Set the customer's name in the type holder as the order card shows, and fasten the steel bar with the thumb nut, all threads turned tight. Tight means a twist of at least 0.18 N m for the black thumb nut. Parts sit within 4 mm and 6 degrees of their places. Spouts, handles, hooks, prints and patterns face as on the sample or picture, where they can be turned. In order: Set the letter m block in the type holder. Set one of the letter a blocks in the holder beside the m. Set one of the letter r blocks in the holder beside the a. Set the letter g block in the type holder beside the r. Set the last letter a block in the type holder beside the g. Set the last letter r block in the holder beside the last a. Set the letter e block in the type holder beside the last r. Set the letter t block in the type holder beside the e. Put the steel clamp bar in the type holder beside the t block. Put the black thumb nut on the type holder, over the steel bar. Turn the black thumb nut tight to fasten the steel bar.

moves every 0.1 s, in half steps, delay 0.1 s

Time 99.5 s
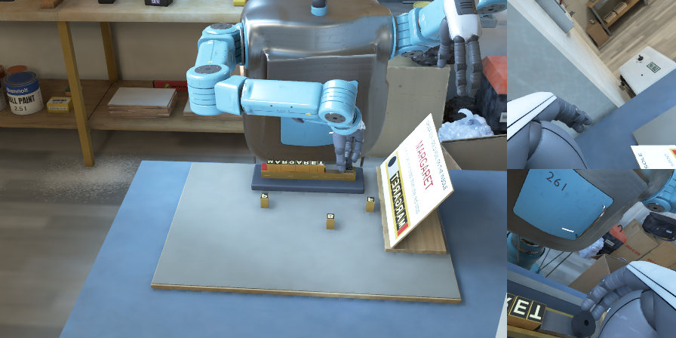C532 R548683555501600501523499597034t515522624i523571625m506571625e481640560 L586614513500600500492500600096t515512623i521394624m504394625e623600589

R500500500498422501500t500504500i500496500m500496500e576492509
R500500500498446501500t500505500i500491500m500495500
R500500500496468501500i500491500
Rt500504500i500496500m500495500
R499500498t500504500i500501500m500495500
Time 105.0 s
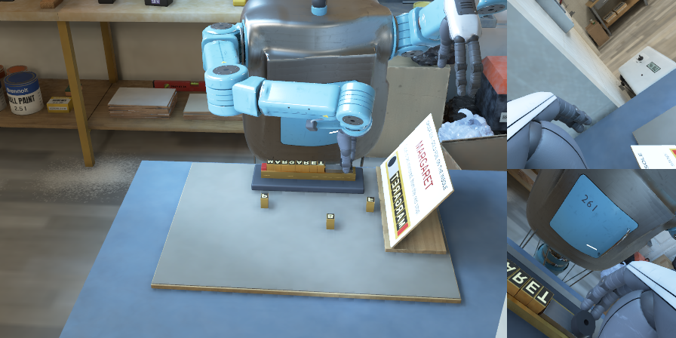C532 R548683555501600501505498600033t515522624i524571626m506571626e488640560 L586614514500600500492500600096t515512623i521394624m504394625e623600590

R500500500496462501500i500495500
R500500500498482501500t500504500i500494500m500494500
Rt500504500i500494500m500495500
R499500498i500500499
Rt500501500i499497499m500498499
R499502498498502501500t500507498i499494498m500496498
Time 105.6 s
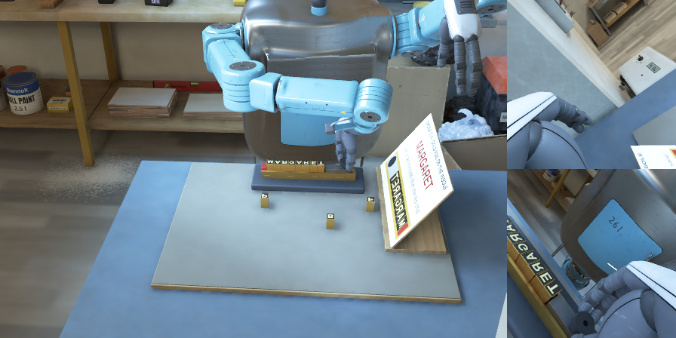C532 R549683555501600500487500599022t516528625i524566626m506564626e493639561 L586614514500600500492500600096t515512623i521394624m504394625e623600590

R499502498498510501500t501513496i499490498m500493496
R499500498500524500500t501514496m500491497
R499500498500546500500t501514496i498490498
R499500498500568500500e437498493
R499502498500590500500m499492497
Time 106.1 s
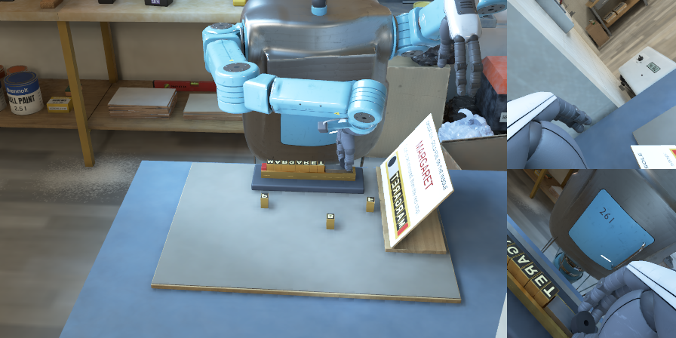C532 R548683555500600500511500599019t515530624i525564626m507563626e485639560 L586614514500600500492500600096t515512623i521394624m504394625e623600590

R499502498500606500500t502514496e393492501
R499502496500614500500
R499502498502616499500e393474518
R497502499501614497500
R497500499499610498500e435426532
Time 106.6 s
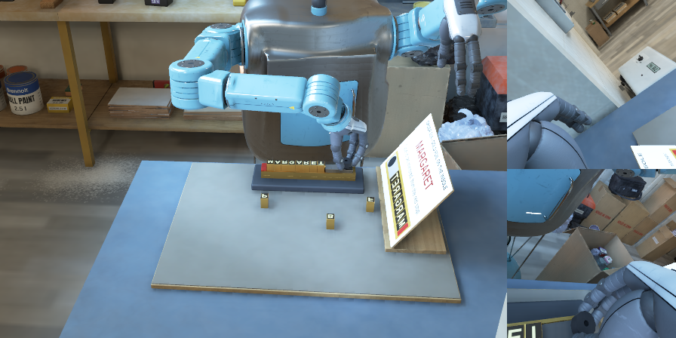C532 R548683555499600500593501537019t515529624i524564626m506562625e459634563 L586614514500600500492500600096t515512623i521394624m504394625e623600589

R499502498499598498500
R500502500499582498500e491412532
R500500500501574497500
R498500501502570499500
R499502503500570500500e519466510
